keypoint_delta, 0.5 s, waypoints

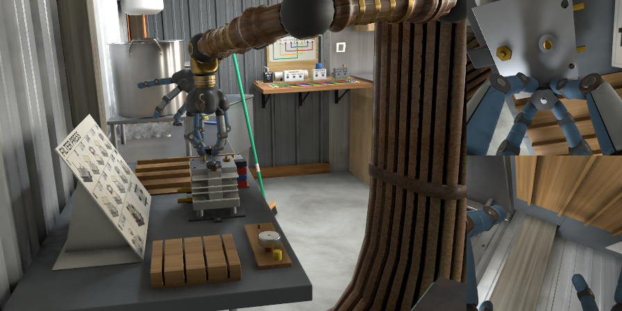R -241 286 1687, -64 77 0, -27 -22 -94, 150, tips 0 -85 179, 146 0 157, 0 85 179, -146 0 157. L -84 334 1367, 0 100 0, -77 0 -64, 33, tips 0 26 179, 26 1 179, 0 -26 179, -26 1 179. Base. Camera 484, -1 25 97, 100 4 0

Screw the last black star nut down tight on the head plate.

R500499500499500496501502504t500500500i500500500m500500500r499500500 L500499501504499542497499458t500491496i488500494m500512494r511498494 B501500500
